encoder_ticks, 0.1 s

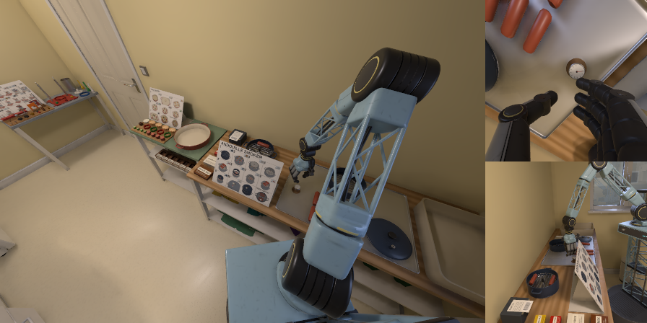R joints 35 40 14 117 -32 26 -83, 586 -255 104, 0 -9 -100, 3 100 -9, 31, tips 0 -28 176, 30 26 179, 0 26 178, -30 26 178. Torso joints 603. Base. Camera 18 193 933, 66 -9 -74, -13 -99 0
2443,2502,2203,3378,1679,2339,1102,31,0,-28,176,30,26,179,0,26,178,-30,26,178,603,0,0,2048

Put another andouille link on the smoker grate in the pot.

2490,2484,2186,3432,1702,2305,1123,31,0,-28,176,30,26,179,0,26,178,-30,25,178,603,0,0,2048
